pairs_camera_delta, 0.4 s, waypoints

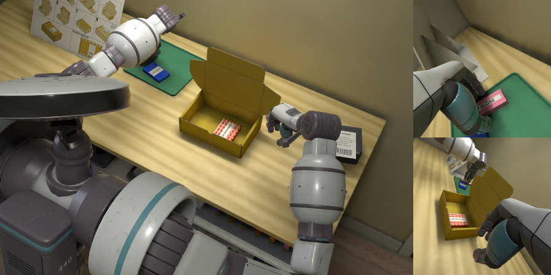R 222 -10 1550, -9 49 87, -36 -83 43, 29, tips 22 33 153, 30 83 155, 6 83 154. L -236 -351 1993, -2 64 77, 79 49 -38, 52, tips 21 -22 153, 30 -94 155, 6 -94 154. Base. Camera 2206, 3 -63 -78

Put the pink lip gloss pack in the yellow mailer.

R: position x=+0 y=+0 z=+0 rotation rx=+0.0 ry=+0.0 rz=-0.1 grip=+1 thumb thumb_x=+0 thumb_y=-1 thumb_z=+0 index index_x=-1 index_y=+0 index_z=-1 middle middle_x=+0 middle_y=+0 middle_z=-1 | L: position x=+0 y=+11 z=+14 rotation rx=+0.4 ry=+0.1 rz=+0.0 grip=-1 thumb thumb_x=+0 thumb_y=-1 thumb_z=+0 index index_x=+0 index_y=+0 index_z=+0 middle middle_x=+0 middle_y=+1 middle_z=+1 | base forward=-1 left=+0 turn_left=+0.0
